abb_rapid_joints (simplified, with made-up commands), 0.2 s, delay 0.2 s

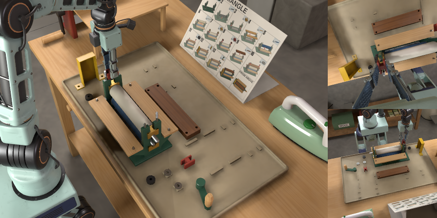R joints -48 11 -21 109 4 61 27, 392 210 210, 0 0 -100, -1 -100 0, 25. Torso joints 368. Base. Camera -9 -695 1112, 37 55 -75, 83 -56 0
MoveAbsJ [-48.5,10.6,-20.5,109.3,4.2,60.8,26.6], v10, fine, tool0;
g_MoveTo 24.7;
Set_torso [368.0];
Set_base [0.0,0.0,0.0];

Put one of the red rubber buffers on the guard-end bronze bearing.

MoveAbsJ [-48.4,11.1,-20.4,109.9,4.4,59.7,26.6], v30, fine, tool0;
g_MoveTo 0.0;
Set_base [-0.1,0.1,0.0];
